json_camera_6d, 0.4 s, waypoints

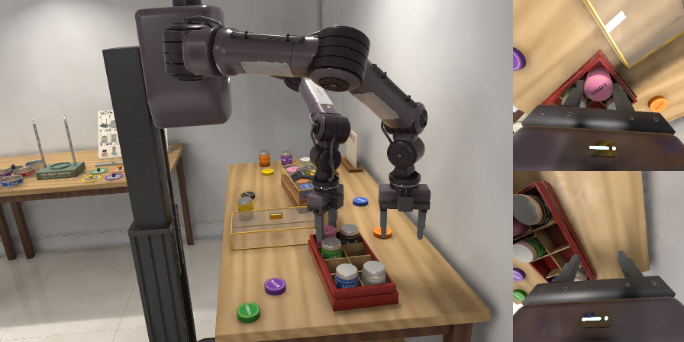R 354 151 994, 7 94 33, 98 0 -22, 72. L 191 161 1112, 7 94 34, 65 -30 70, 53. Base. Camera 613, -7 -94 -33
{"right": {"position": [0.354, 0.151, 0.994], "rotation": [0.203, -0.342, 0.918, 0.977, 0.000, -0.215], "gripper": 0.072}, "left": {"position": [0.191, 0.161, 1.112], "rotation": [-0.756, -0.168, 0.632, 0.650, -0.299, 0.698], "gripper": 0.053}, "base": [0.000, 0.000, 0.000]}

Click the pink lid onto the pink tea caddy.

{"right": {"position": [0.354, 0.151, 0.994], "rotation": [0.203, -0.340, 0.918, 0.977, 0.000, -0.215], "gripper": 0.072}, "left": {"position": [0.190, 0.161, 1.111], "rotation": [-0.756, -0.171, 0.632, 0.651, -0.298, 0.698], "gripper": 0.063}, "base": [0.000, 0.000, 0.000]}
